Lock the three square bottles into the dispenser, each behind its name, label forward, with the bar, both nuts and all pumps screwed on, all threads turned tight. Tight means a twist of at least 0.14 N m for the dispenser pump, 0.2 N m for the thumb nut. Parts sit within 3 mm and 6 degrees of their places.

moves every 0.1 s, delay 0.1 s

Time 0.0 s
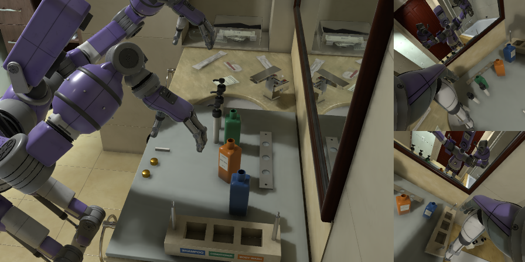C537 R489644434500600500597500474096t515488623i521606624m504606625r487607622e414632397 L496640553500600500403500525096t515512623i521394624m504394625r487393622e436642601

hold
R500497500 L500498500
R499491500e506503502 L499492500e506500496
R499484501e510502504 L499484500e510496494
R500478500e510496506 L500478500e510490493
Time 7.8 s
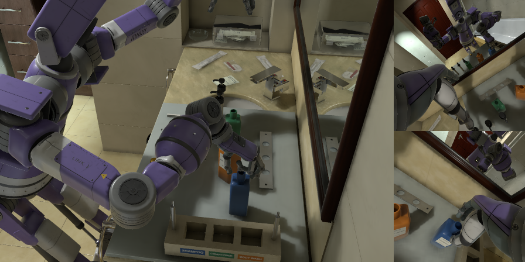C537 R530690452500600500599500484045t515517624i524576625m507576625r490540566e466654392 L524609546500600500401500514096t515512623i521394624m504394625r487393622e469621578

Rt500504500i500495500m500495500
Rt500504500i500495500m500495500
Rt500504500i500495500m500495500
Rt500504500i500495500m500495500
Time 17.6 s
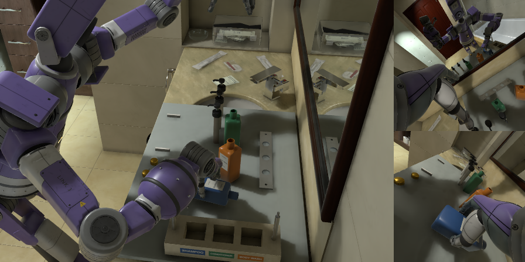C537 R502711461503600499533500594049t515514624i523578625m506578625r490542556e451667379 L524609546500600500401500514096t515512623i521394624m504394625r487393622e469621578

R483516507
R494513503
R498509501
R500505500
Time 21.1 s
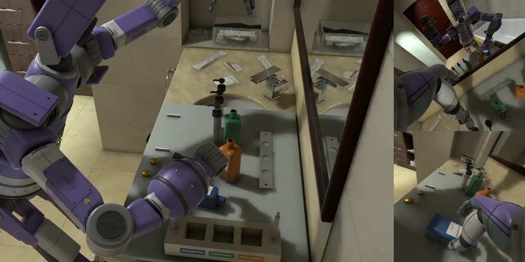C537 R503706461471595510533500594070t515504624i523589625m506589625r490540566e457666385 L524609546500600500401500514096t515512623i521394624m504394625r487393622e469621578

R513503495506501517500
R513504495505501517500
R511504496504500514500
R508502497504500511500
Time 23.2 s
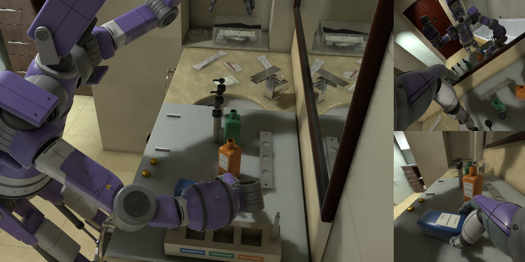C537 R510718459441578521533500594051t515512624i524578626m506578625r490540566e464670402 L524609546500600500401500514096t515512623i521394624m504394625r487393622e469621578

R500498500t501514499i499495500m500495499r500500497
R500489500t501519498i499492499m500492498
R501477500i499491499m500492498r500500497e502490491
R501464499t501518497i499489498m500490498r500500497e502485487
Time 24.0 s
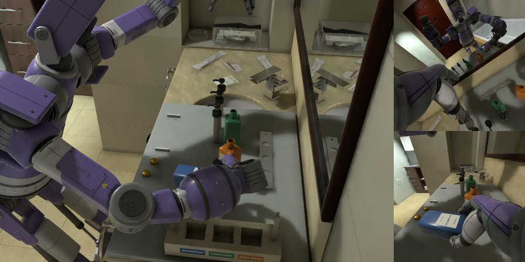C537 R510700458447583520528495596049t515514624i523578625m506578625r490541559e464663395 L524609546500600500401500514096t515512623i521394624m504394625r487393622e469621579

R498490500505490485500r500501497
R498493500505490484500
R497495499505490485500
R497496499505491485500r500501499
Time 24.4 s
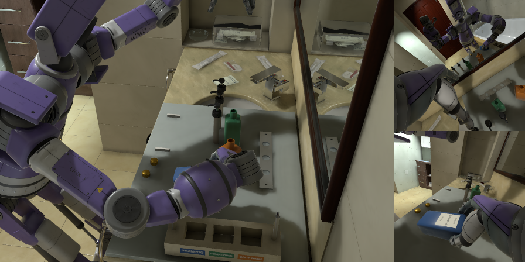C537 R509697458465592520511483598049t515514624i524578626m507578625r490542557e462664392 L524609546500600500401500514096t515512623i521394624m504394625r487393622e469621579

R498498499505491484500
R498499499505490484500
R498500499505490485500
R498500500505490485500e494502492
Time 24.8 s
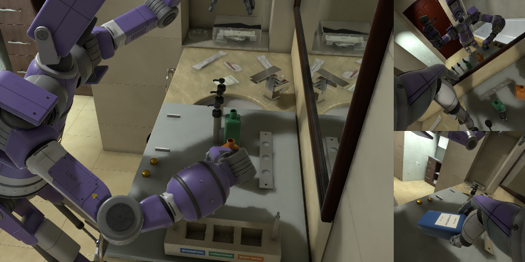C537 R509696458484596523492476597049t515514624i524578626m507578625r490543556e459666389 L524609546500600500401500514096t515512623i521394624m504394625r487393622e469621579

R497500499505490485500
R497499499504491485500
R498500499505491484500
R498500499505490484500
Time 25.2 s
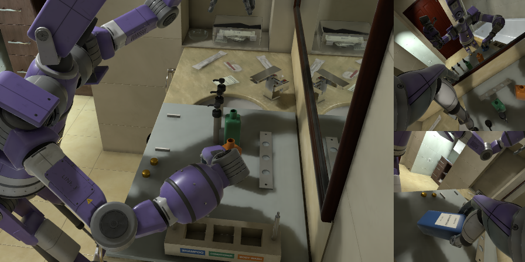C537 R509696458503596529473473592049t515514624i524578626m507578625r490543556e456667385 L524609546500600500401500514096t515512623i521394624m504394625r487393622e469621578

R497501499505490485500
R498500499505491485500
R498501498504491484500
R498501498504490484500
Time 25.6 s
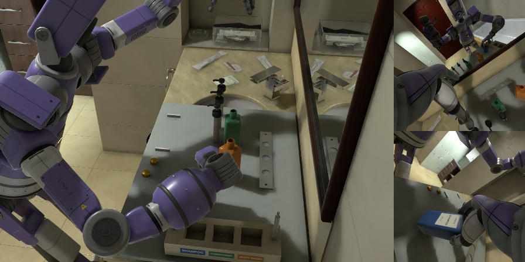C537 R509696458521591537454476585049t515514624i524578626m507578625r490543556e452670383 L524609546500600500401500514096t515512623i521394624m504394625r487393622e469621578

R498502498505490484500
R498501499505490484500
R498501498505491485500
R499501499505490485500
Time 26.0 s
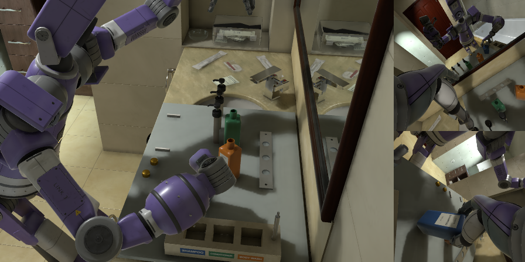C537 R508696457535581547437483576049t515514624i524578626m507578625r490543556e448673382 L524609546500600500401500514096t515512623i521394624m504394625r487393622e469621578

R499502499504490484500
R499503499504491484500e492503496
R499503498505491485500
R499503498504492488500
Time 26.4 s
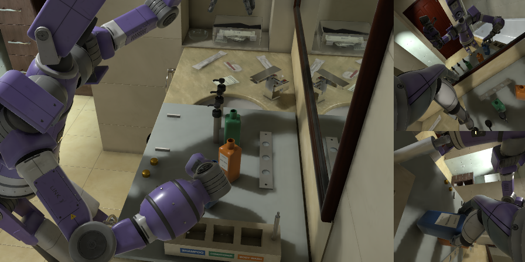C537 R508697457545568558424494565049t515514624i524578626m507578625r490543556e445675380 L524609546500600500401500514096t515512623i521394624m504394625r487393622e469621578

R499504499503494491500
R499503499501497494500
R500501500500499498500
R500500500
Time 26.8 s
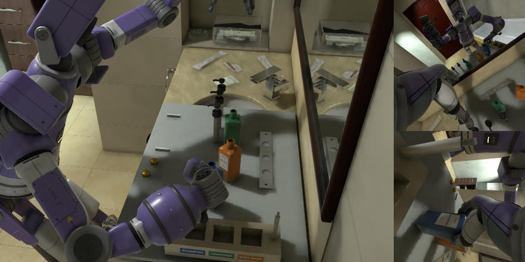C537 R508698457548562562421500561049t515514624i524578626m507578625r490543556e444676380 L524609546500600500401500514096t515512623i521394624m504394625r487393622e469621578

hold
R500500500
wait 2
R499500501
R499500501500500501500
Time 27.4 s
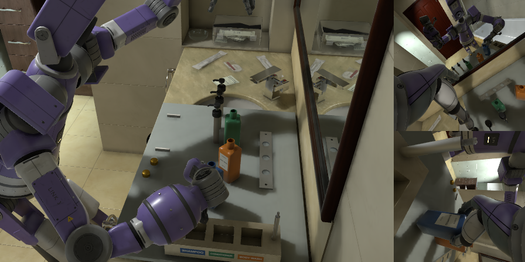C537 R508698457547562562420500561049t515514624i524578626m507578625r490543556e444676380 L524609546500600500401500514096t515512623i521394624m504394625r487393622e469621578

R499501501
R500503500
R500504500t502519497r500501500
R500504500
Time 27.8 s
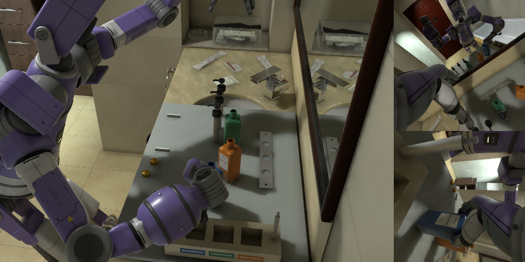C537 R508699457547563562420499561049t515514624i524578626m507578625r490543556e444677381 L524609546500600500401500514096t515512623i521394624m504394625r487393622e469621578

R500504500
R500504500
R500503500
hold
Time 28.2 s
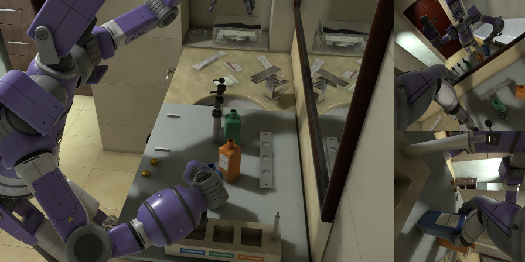C537 R508700458547563562420499561049t515514624i524578626m507578625r490544556e443677381 L524609546500600500401500514096t515512623i521394624m504394625r487393622e469621578

R500500500
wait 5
Rt501512499i499494500m499494499
Rt500503500i500499500m500498500
Rt500499500i500501500m500501500
Rt500499500i500501500m500501500
Rt500498500i500502500m500502500
Rt500498500i500502500m500502500
Rt500498500i500502500m500503500
Rt500499500i500502500
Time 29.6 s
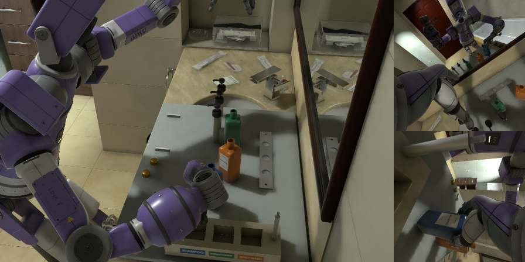C537 R508700458547563562421499561056t515510625i524581626m506582626r490544556e443677381 L524609546500600500401500514096t515512623i521394624m504394625r487393622e469621578

R500499500r500498504
Rt500501500r500499505
R500496500r500499505
R500487500r500499505
R500475500r500499504
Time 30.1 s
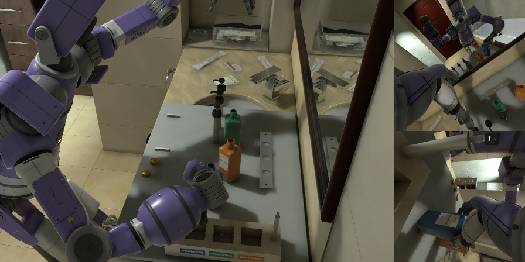C537 R508699458547563562420499561057t515511625i524582626m506583626r490542561e444676381 L524609546500600500401500514096t515512623i521394624m504394625r487393622e469621578

R501463500r500498504
R500461500499501502500
R500472501497505506500
R501484502495509509500
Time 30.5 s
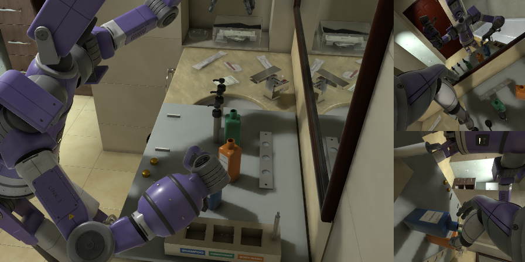C537 R508684457547564561421498562056t515511625i524582626m506583626r490540566e448671379 L524609546500600500401500514096t515512623i521394624m504394625r487393622e469621578

R502492503493511511500
R502496503492511512500
R501497503493511513500
R501497502493511513500
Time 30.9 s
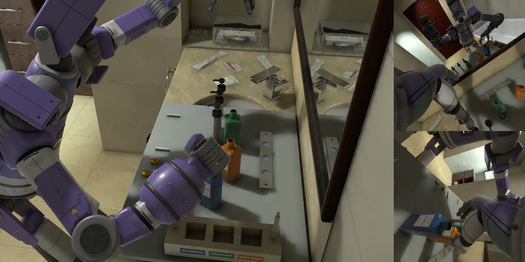C537 R509682458543578546433493574056t515511625i524582626m506583626r490540566e451667380 L524609546500600500401500514096t515512623i521394624m504394625r487393622e469621578

R502498502493511512500e509487501
R502498502493512512500
R502498502492512513500
R502498502492511513500
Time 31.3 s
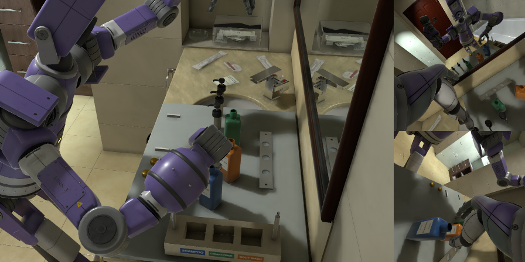C537 R509681458534589531448491585056t515511625i524582626m506583626r490540566e455662381 L524609546500600500401500514096t515512623i521394624m504394625r487393622e469621579

R502498503493511512500
R502498502493512512500
R502498502492512512500
R503498502492512513500
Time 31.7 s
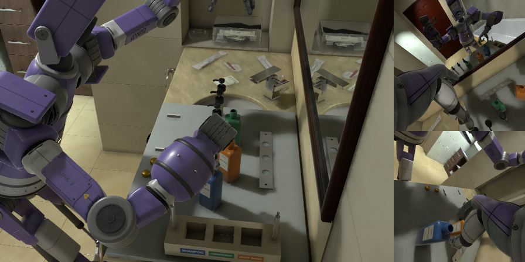C537 R509681459521597515465493593056t515511625i524582626m506583626r490540566e460657384 L524609545500600500401500514096t515512623i521394624m504394625r487393622e469621579

R503499502493511513500
R503499502493511511500
R502499502494509509500
R501499502496506507500
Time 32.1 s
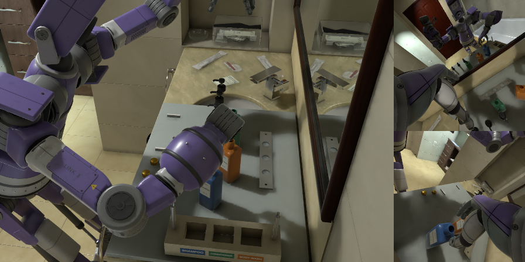C537 R510680459505600502482498598056t515511625i524582626m506583626r490540566e464654388 L524609546500600500401500514096t515512623i521394624m504394625r487393622e469621579

R501499500498503504500
hold
hold
R499512500i500499500m500498500
